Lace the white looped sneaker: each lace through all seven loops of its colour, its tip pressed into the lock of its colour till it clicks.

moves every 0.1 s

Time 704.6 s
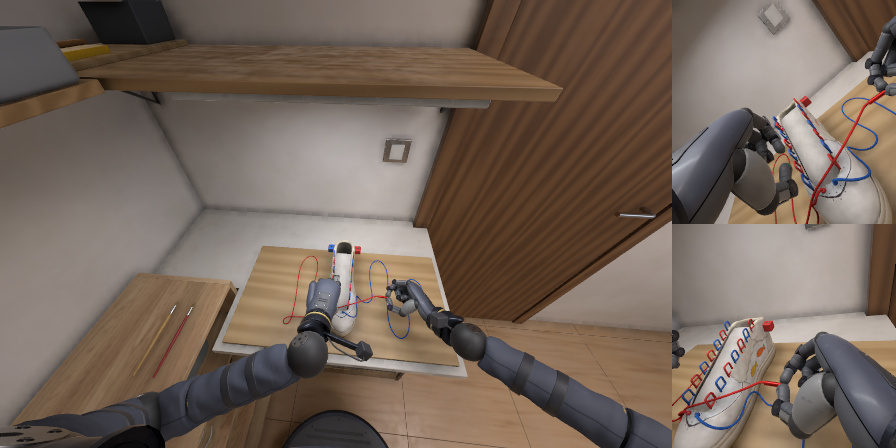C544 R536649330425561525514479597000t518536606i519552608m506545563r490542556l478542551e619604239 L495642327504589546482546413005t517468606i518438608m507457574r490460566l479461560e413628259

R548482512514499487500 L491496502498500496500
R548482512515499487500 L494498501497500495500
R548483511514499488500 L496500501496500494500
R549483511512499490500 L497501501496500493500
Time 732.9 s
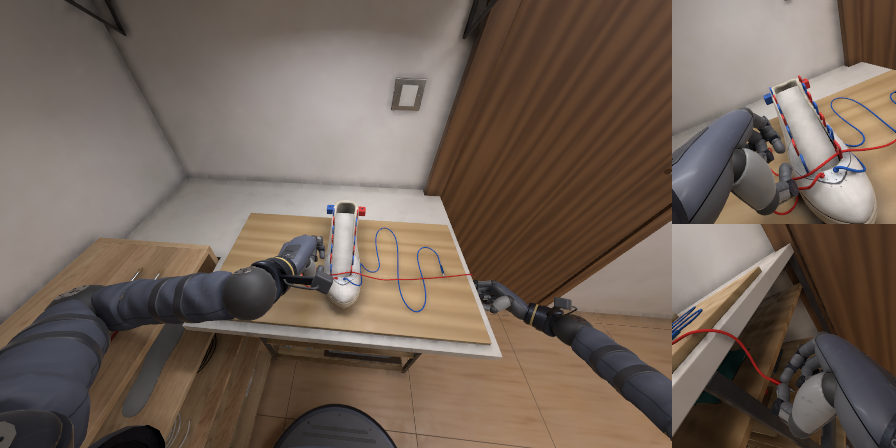C544 R596655333409540509512505599000t518537606i519553608m507544567r490542559l478540554e624597238 L490607328536589526494530405005t517467606i518438608m507457574r490460566l479461560e392593292

hold
R500499500
R500497500 L500501500
R500495500e499496500 Le499497497
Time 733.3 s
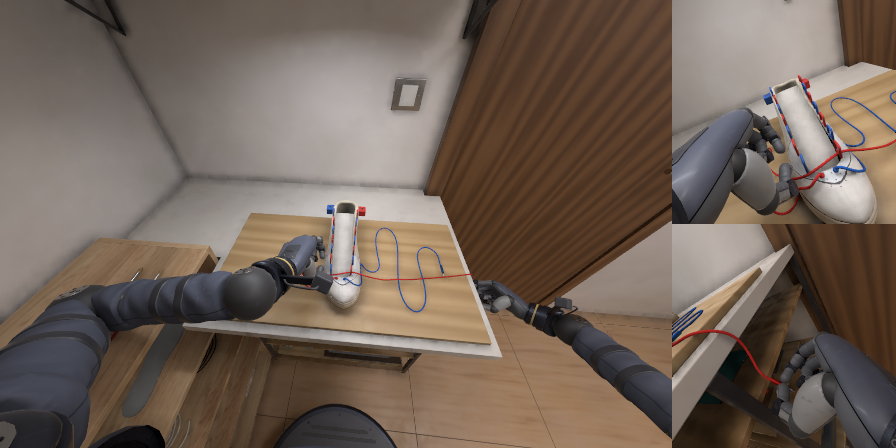C544 R596654333409540509512505599000t518537606i519553608m507544567r490542559l478540554e624597238 L490608328536589526494530405005t517467606i518438608m507457574r490460566l479461560e392593292

R500493500e498493500 Le498494496
R500491500e499491500 Le498493495
R499489500e500489500 Le498493494
R499486500e500486500 Le498491493
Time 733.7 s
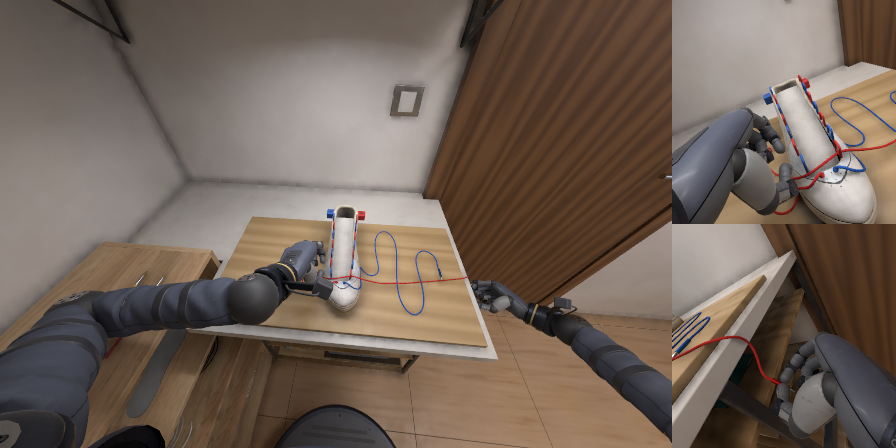C544 R596655333409540509512505599000t518537606i519553608m507544567r490542559l478540554e624598238 L490613328536589526494530405005t517467606i518438608m507457574r490460566l479461560e391595290

R500484500e500484500 Le498490492
R500483500e500483500 Le498489492
R500481500e500481500 Le498487492
R500480500e500480500 Le498486491
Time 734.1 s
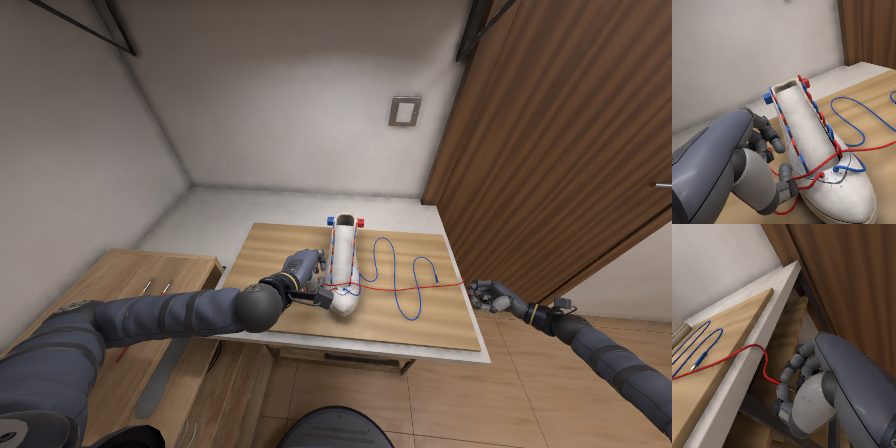C544 R596655333409540509512505599000t518537606i519553608m507544567r490542559l478540554e624599238 L490621328536589526494530405005t517467606i518438608m507457574r490460566l479461560e391598287

R500479500e500479500 Le498486491
R500478500e500479499 Le499486492
R500477500e501478499 Le499485492
R500478499e501478499 Le499485492
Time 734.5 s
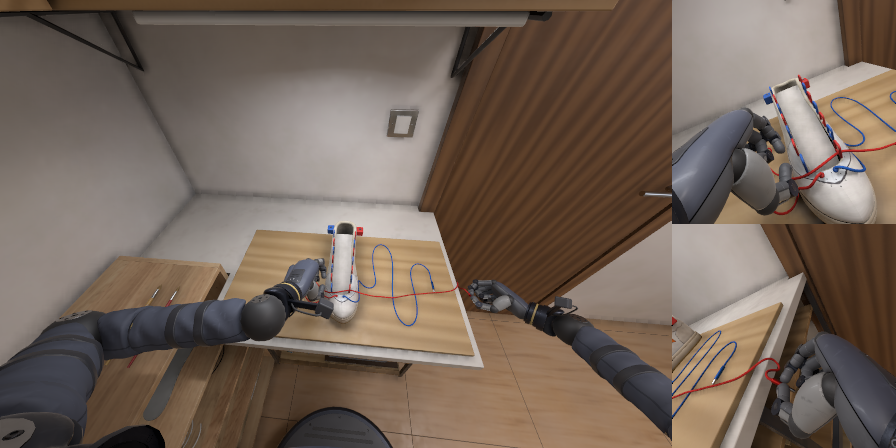C544 R596654333409540509512505599000t518537606i519553608m507544567r490542559l478540554e624598238 L490629328536589526494530405005t517467606i518438608m507457574r490460566l479461560e390601284

R500478500e501478499 Le500485493
R500478500e501478499 Le500486493
R500478500e501479499 Le501486493
R500479500e500479499 Le501485494
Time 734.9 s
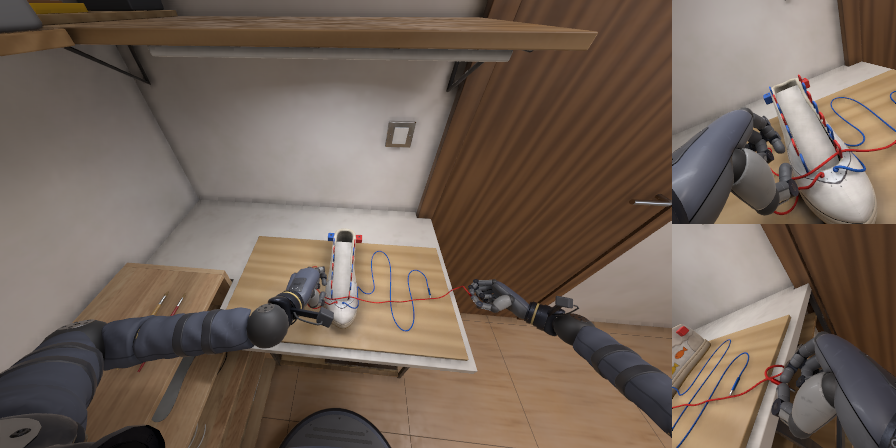C544 R596654333409540509512505599000t518537606i519553608m507544567r490542559l478540554e624598237 L490638328536589526494530405005t517467606i518438608m507457574r490460566l479461560e390604281

R500481500e499480500 Le501485494
R500482500e499481501 Le501485494
R500484500t500503499i501496498e498482501 Le502485494
R500485500e499485501 Le501488495
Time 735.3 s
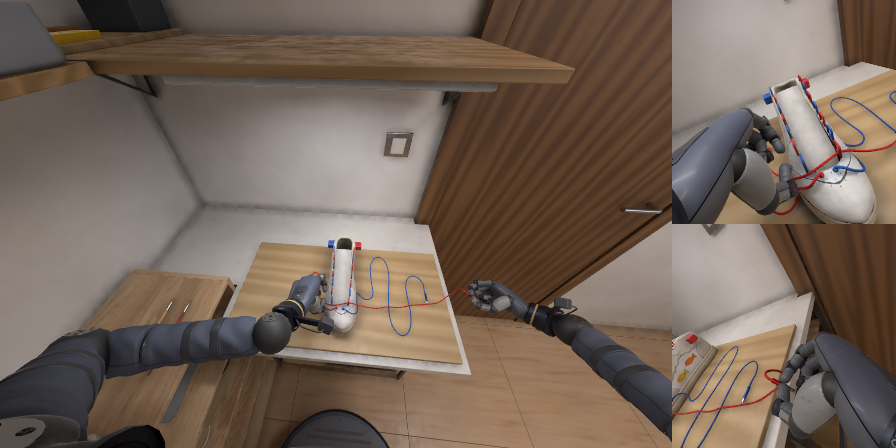C544 R596655333409540509512505599000t518537607i519553608m507544567r490542559l478540554e624598238 L490647328537589526494530405005t517467606i518438608m507457574r490460566l479461560e391606278

R499487500e500488500 Le501491497
R499490500e500490499 L500499500e501493498
R500492500e500492500 Le501494498
R500494500e500494500
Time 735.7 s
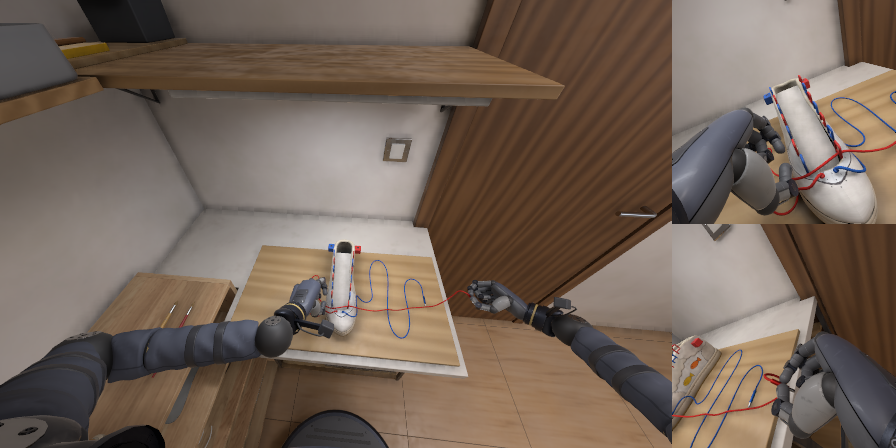C544 R596655333409540509512505599000t518537607i519553608m507544567r490542559l478540554e624598238 L490651328536589526494530405005t517467606i518438608m507457574r490460566l479461560e391607277

hold
hold
hold
R499499499501501498500
R498500498503503495500
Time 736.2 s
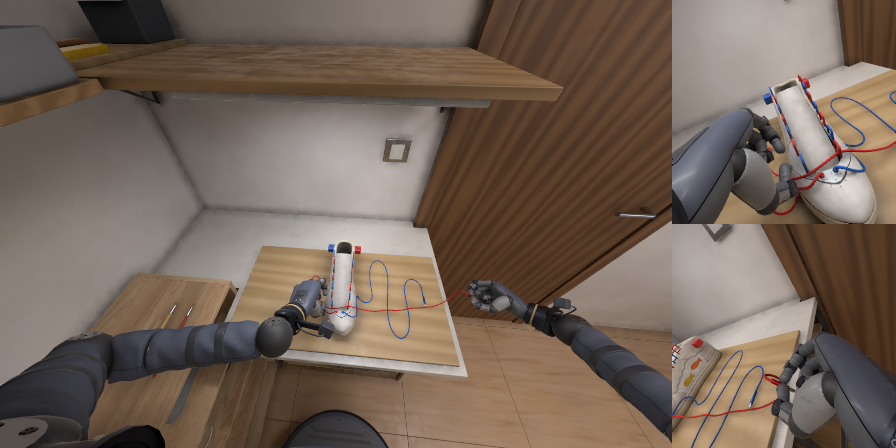C544 R596655333409541510512504599000t518537607i519553608m507544567r490542559l478540554e624597237 L490651328536589526494530405005t517467606i518438608m507457574r490460566l479461560e391607277

R495500496506505492500
R494500495507507489500
R492501494508509487500
R491502494509510486500
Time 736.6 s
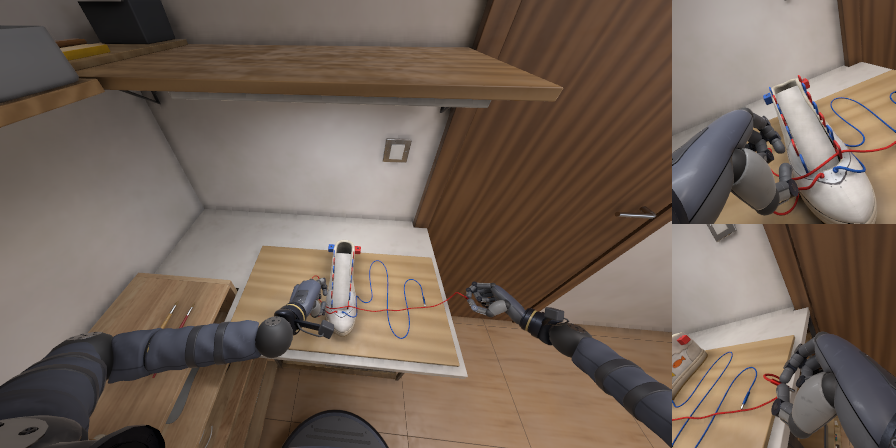C544 R594656332418552523521492597000t518537607i519553608m507544567r490542559l478540554e625596229 L490651328536589526494530405005t517467606i518438608m507457574r490460566l479461560e391607277

R491502494509510486500
R491502495509509486500
R491502495509509486500
R491503495509509486500
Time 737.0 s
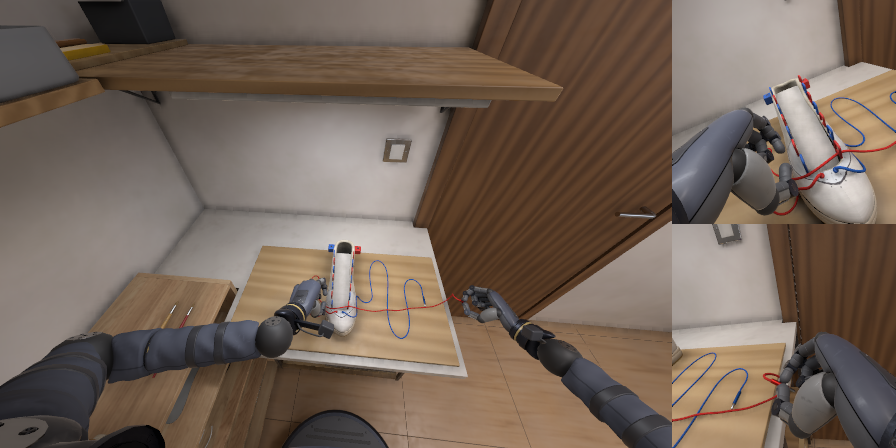C544 R591657330435564541531474591000t518537607i519553608m507544567r490542559l478540554e621600217 L490651328536589526494530405005t517467606i518438608m507457574r490460566l479461560e391607277

R491503494507508487500
R490504495504507487500
R489505496500504486500
R487506496495500486500
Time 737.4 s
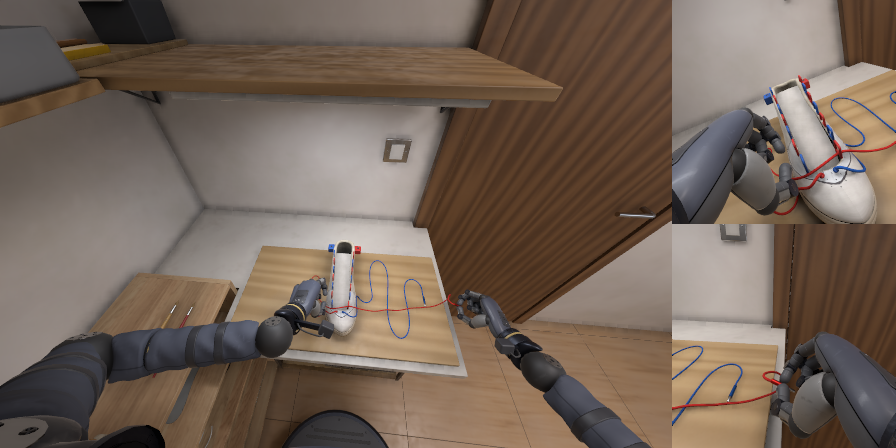C544 R588660328453573550533462586000t518537607i519553608m507544567r490542559l478540554e614606210 L490651328536589526494530405005t517467606i518438608m507457574r490460566l479461560e392607277

R486507496491498486500 L500500500
R486508496489497486500
R486509495488497486500
R487509494487497486500
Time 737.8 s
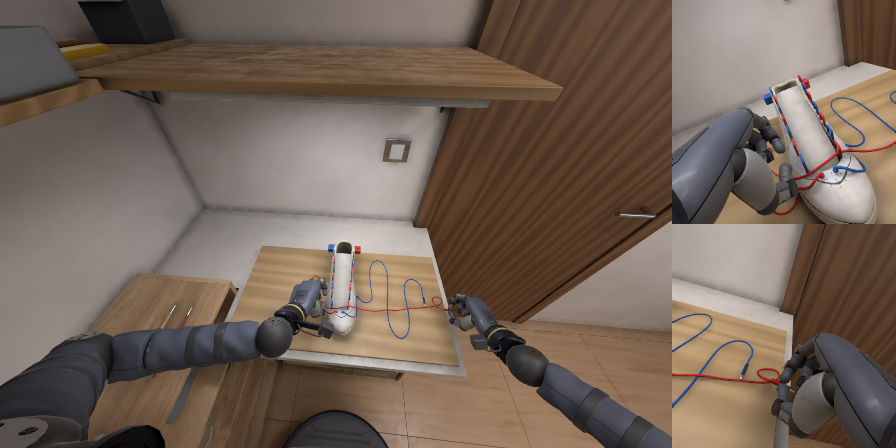C544 R582664326468587537522469592000t518537607i519553608m507544567r490542559l478540554e625594221 L490651328536589526494530405005t517467606i518438608m507457574r490460566l479461560e391607277

R489509494487497487500
R490509496488498489500
R492508497488498492500
R494508499488499494500
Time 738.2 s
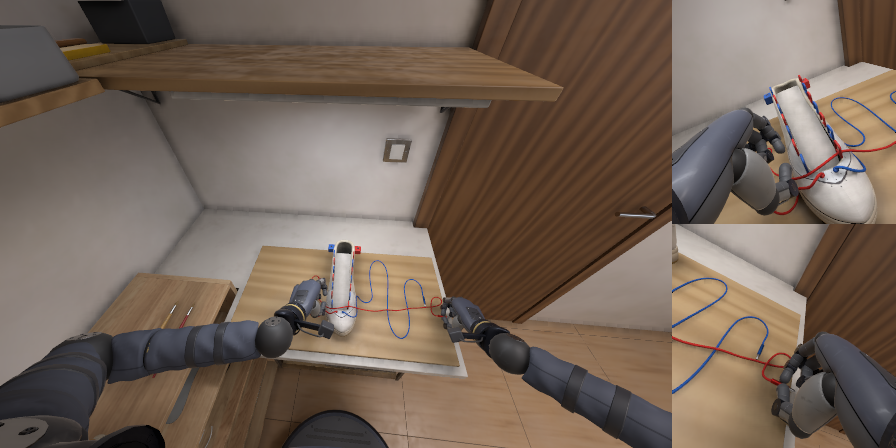C544 R578668323482596520515483597000t518537607i519553608m507544567r490542559l478540554e628590233 L490651328536589526494530405005t517467606i518438608m507457574r490460566l479461560e392607277

R496507500488499496500
R496507500489499498500
R497505500492500499500
R498503500495500499500
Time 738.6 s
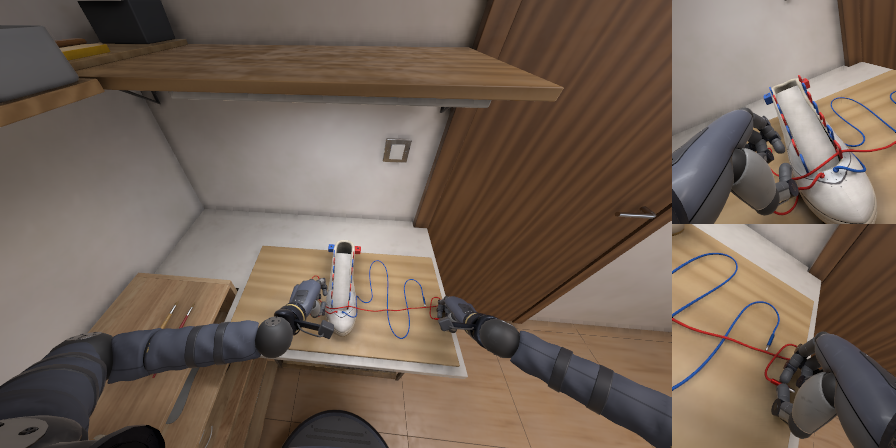C544 R577671322486599504514497599000t518537607i519553608m507544567r490542559l478540554e627591239 L490651328536589526494530405005t517467606i518438608m507457574r490460566l479461560e391607277

R500501500497500499500
hold
hold
hold
